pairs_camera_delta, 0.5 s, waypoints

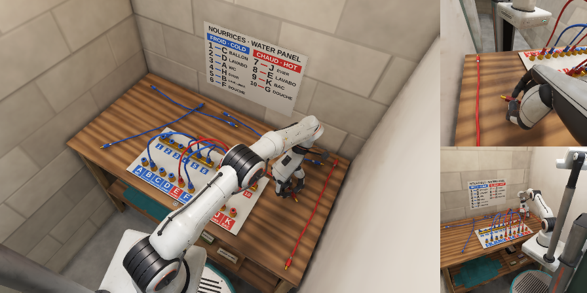R 300 200 1191, 29 79 54, -91 40 -11, 0, tips 24 49 155, 26 80 157, 9 62 91, -14 59 81, -31 59 73. Base. Camera 1124, 0 -59 -80

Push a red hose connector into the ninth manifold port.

position x=-17 y=-55 z=-63 rotation rx=+23.9 ry=+17.0 rz=+20.6 grip=-1 thumb thumb_x=+3 thumb_y=+25 thumb_z=-14 index index_x=+5 index_y=-23 index_z=-15 middle middle_x=+0 middle_y=+2 middle_z=-2 ring ring_x=+0 ring_y=+2 ring_z=-2 little little_x=+0 little_y=+0 little_z=-1 | base forward=+0 left=+0 turn_left=+0.0
